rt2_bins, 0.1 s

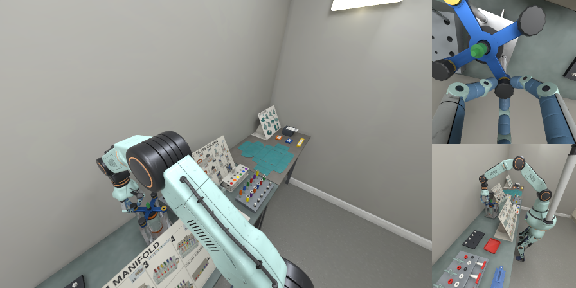R 587 91 213, -1 0 -100, 25 97 0, 24, tips 0 -20 146, 18 9 146, -17 10 146. Base. Camera 29 143 804, 57 -63 -53, -74 -67 0

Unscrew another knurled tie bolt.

0 128 128 129 128 128 169 239 128 128 128 128 128 128 128 128 128 128 128 128
